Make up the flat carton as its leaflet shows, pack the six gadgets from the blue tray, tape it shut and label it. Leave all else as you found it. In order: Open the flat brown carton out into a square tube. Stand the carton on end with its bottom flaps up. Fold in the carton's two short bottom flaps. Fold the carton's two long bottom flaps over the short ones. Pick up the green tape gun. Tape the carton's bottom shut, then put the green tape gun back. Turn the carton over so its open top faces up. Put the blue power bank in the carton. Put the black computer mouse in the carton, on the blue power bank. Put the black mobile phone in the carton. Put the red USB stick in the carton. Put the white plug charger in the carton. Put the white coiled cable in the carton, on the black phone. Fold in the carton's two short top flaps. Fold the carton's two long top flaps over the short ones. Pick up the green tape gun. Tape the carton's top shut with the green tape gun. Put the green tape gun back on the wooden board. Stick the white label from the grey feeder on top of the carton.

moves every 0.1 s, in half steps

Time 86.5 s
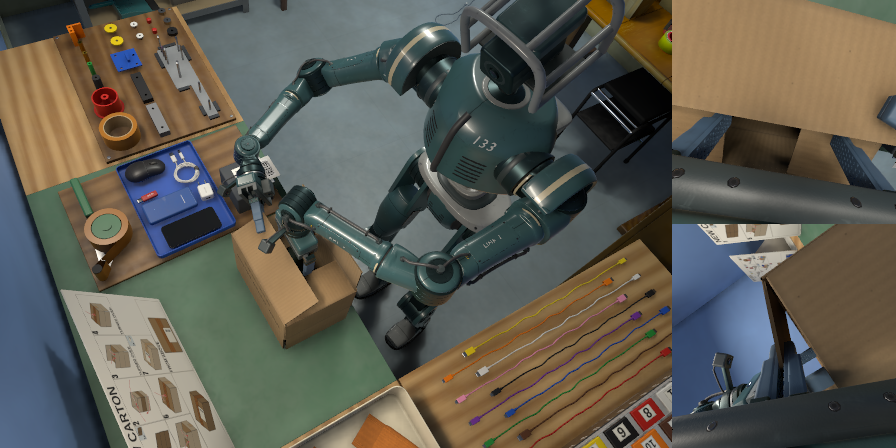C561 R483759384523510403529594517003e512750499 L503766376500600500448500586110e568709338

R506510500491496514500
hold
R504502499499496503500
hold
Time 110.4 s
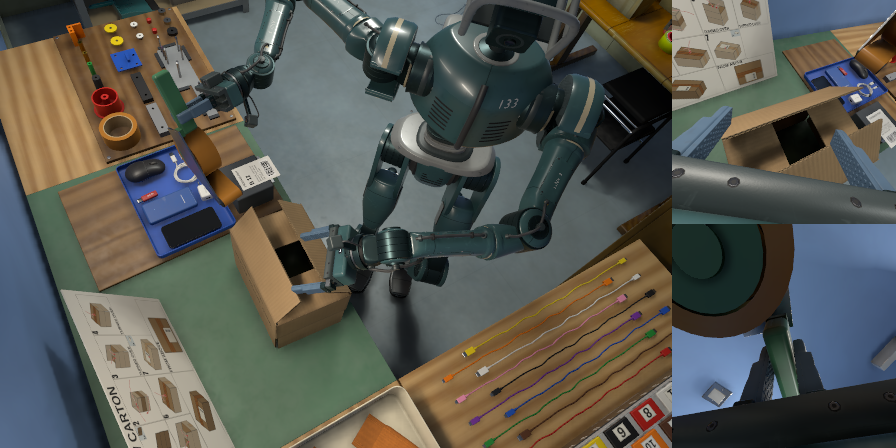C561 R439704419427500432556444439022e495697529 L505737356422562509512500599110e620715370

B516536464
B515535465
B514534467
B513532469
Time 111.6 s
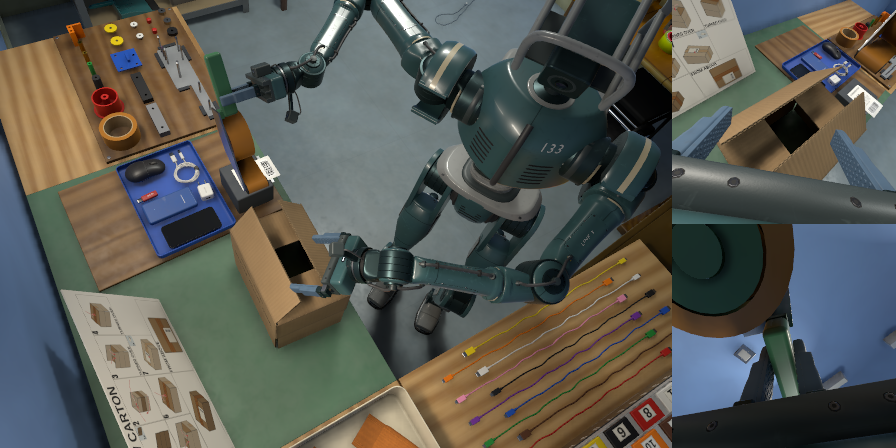C561 R459704433413500451540444428022e541697527 L508737356426562528535500594110e623715342

B504509491
B502505495
B501502498
hold
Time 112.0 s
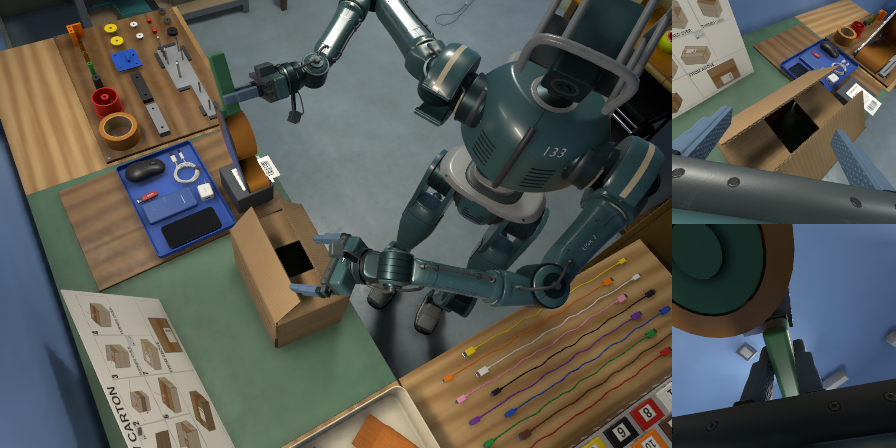C561 R460704434412500452539444427022e544697526 L508737356427562529536500593110e623715339

hold
hold
hold
R502532499 L492534501500502500500
R504568499 L484570502500504500478
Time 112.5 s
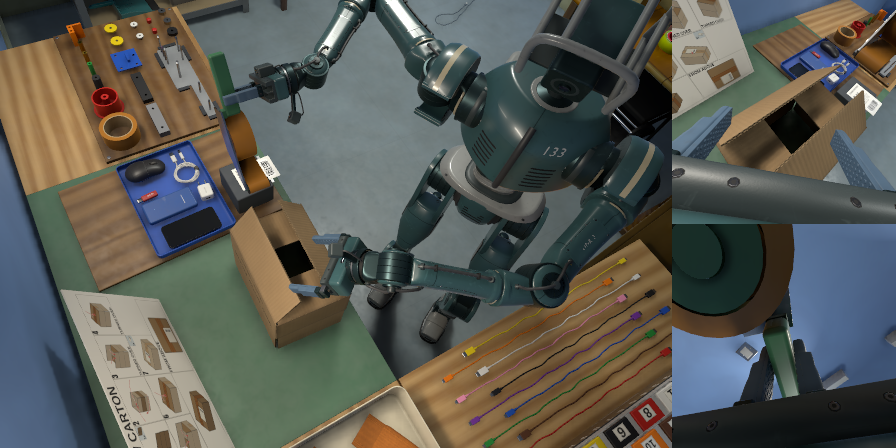C561 R460707434412500452539444427022e543698526 L507739356427562529537500593110e622716340

R504582499 L486578503
R504580499 L494566502500500500477
R506580498 L502560499
R506580498e482524488 L504564500500500500491e500518504
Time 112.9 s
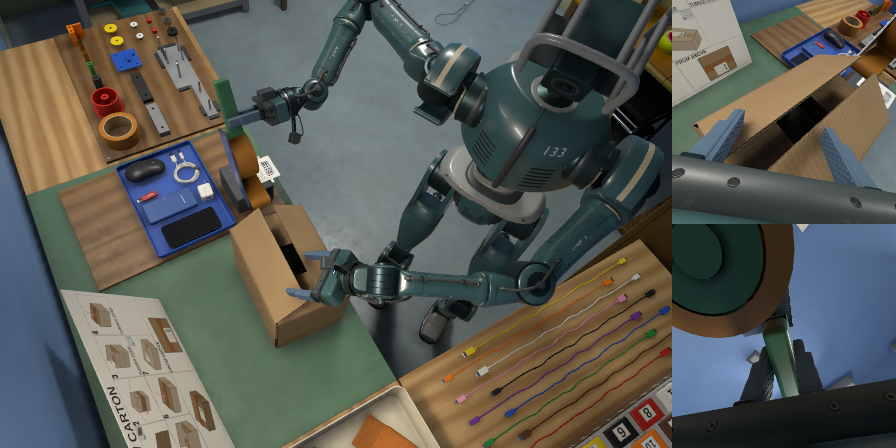C561 R460725433412500453540444427022e540703524 L505753357427561530538500593083e621724344

R504582499e479522485 L504558499e503524507
R505576496e472512479 L504546499
R507546491e478508483 L504542500
R510514483499502498500 L502538499
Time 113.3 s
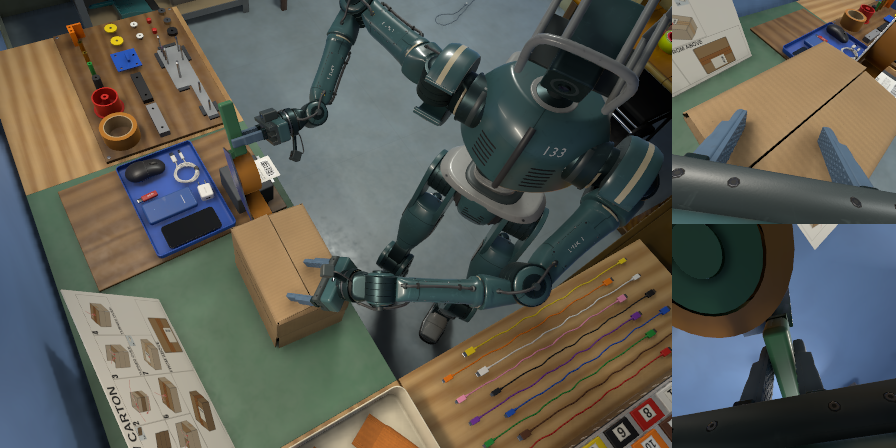C561 R461739433412500453540444427022e535706521 L505761357426560530538500593080e621728346

R513500478 L502530499
R510500477
R504500483
hold
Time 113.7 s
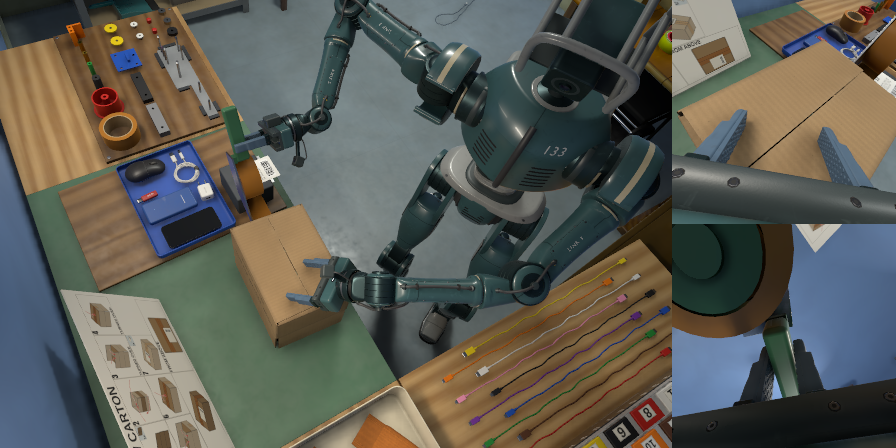C561 R463740429411500454538446425022e532706518 L505762357425559530538500593080e621728346

hold
R503480490 L505526496
R502464488
R504458488
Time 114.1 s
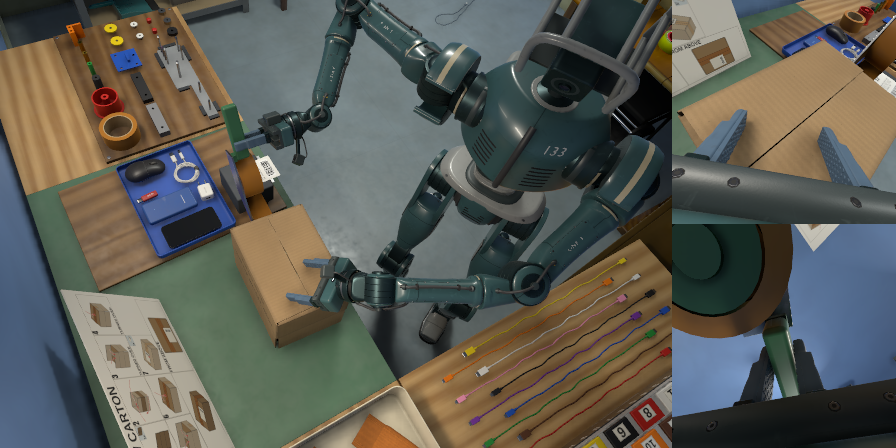C561 R463737429411500454538447425022e533706519 L505762357425559530538500593080e621729346

R504462490
R503466490
R503464486496498500500
R510448472509498507500
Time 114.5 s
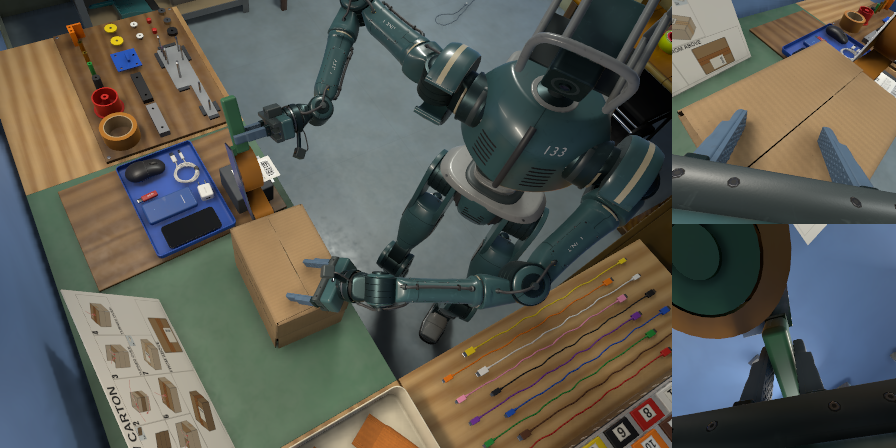C561 R464729428411500454539448424022e535705521 L505762357425559530538500593080e621729346

R521430455526498516500e486492491
R530424441539498521500e470490480
R537426425547498526500e451492459
R544442411553498531500e428496434
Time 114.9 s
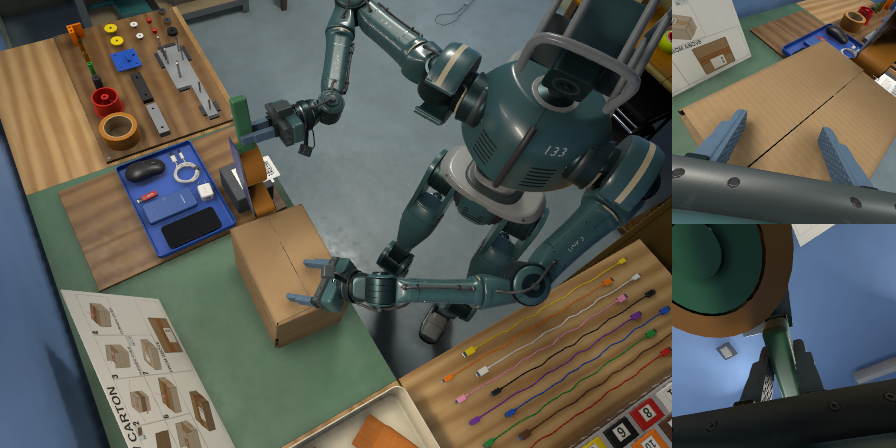C561 R470715416411501454545477414022e529702515 L505762357425559530538500593080e621728346

R550458398554498532500
R555482390556498532500
R557498389556500532500
R554518392553500531500
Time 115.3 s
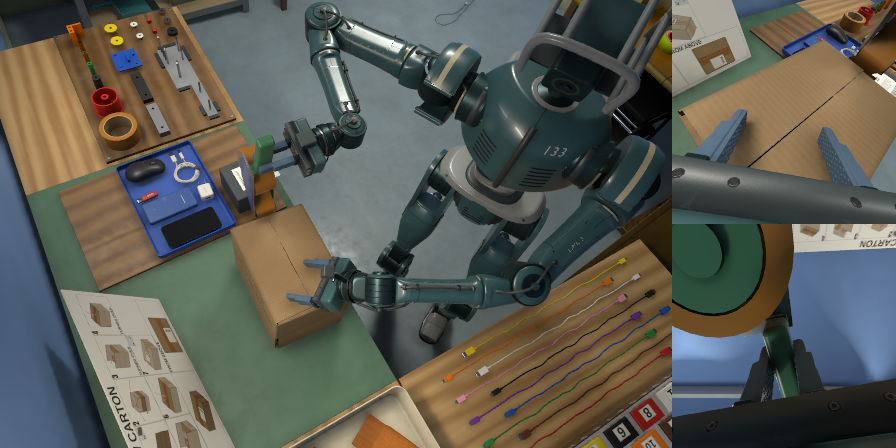C561 R482709394411500454545525414022e511703491 L505762357425559530538500593080e621729346

R551530400547498526500
R542536417539498521500e474508381
R535534430528498517500
R527524442516498507500
